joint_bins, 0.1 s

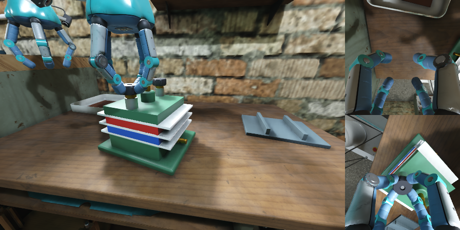R joints 110 9 -71 80 100 -91 110, 365 120 138, 0 1 -100, 96 -27 0, 23, tips 0 -18 122, 18 0 122, 0 19 122, -18 0 122. L joints 96 85 -76 106 -73 92 1, 454 367 170, -1 0 -100, 75 -66 -1, 49, tips 0 31 123, 31 0 123, 0 -31 123, -32 0 123. Torso joints 268. Base. Head 10 22. Camera 171 17 173, 91 16 -37, 18 -98 0

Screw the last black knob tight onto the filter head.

129 128 127 128 129 130 173 18 128 120 133 140 128 136 128 139 136 117 128 136 128 128 128 128 128 128 128 99 128 128 128 128 128 128 128 128 128 128 128 128 128 128 128 128 128 128
